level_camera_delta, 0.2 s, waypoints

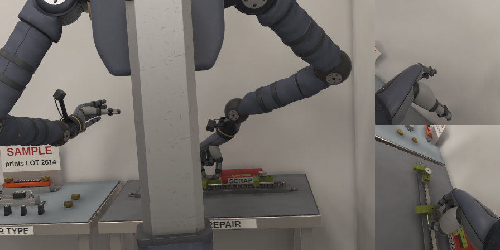R 39 467 1837, 1 100 0, -76 1 65, 19, tips 15 23 124, 15 71 126, 7 43 74, -10 40 66, -22 39 59. L -252 250 1864, 89 -6 45, 45 11 -88, 96, tips 15 12 123, 21 -106 124, 4 -106 125, -13 -107 122, -28 -104 102. Camera 527, -1 17 99, 100 6 0

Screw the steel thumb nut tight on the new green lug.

R501499500499468501501t500500500i500500500m500500500r500500499l500500500 L500500500
